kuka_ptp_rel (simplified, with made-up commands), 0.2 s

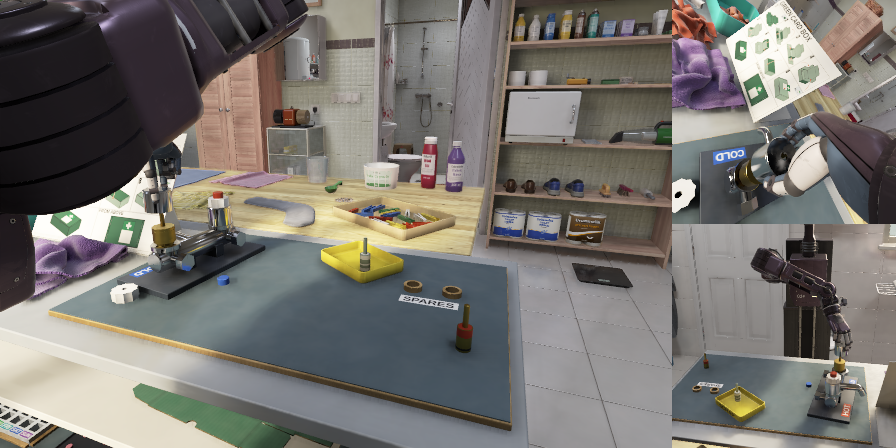R joints 112 5 -116 93 75 -47 70, 514 133 983, 0 0 -100, 86 50 0, 44, tips 12 11 104, 20 67 105, 5 67 105, -8 34 48, -18 34 44. Torso joints 639. Base. Camera -114 -383 1155, 92 26 -30, 27 -96 -1

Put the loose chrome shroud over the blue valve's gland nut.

PTP_REL {A1 -1.85, A2 -0.49, A3 -0.68, A4 -0.54, A5 -2.29, A6 0.46, A7 1.21}
GRIP(28.7)
